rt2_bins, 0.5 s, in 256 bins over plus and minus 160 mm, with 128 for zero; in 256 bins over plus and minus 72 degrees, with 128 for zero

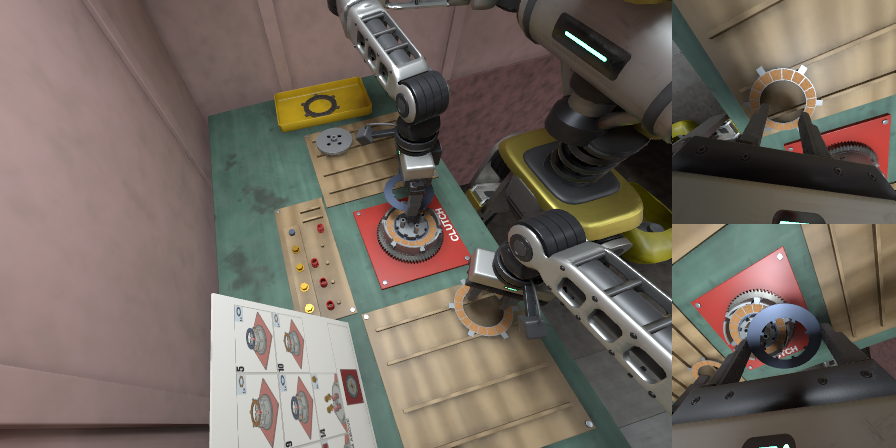R 305 -46 104, -1 -1 -100, -22 -98 1, 97. L 245 190 49, 0 0 -100, 82 -57 0, 42. Base. Camera 505 312 599, -7 -54 -84, -96 26 -9

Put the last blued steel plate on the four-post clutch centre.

0 134 162 118 128 128 131 70 127 129 126 128 128 128 157 128 128 128
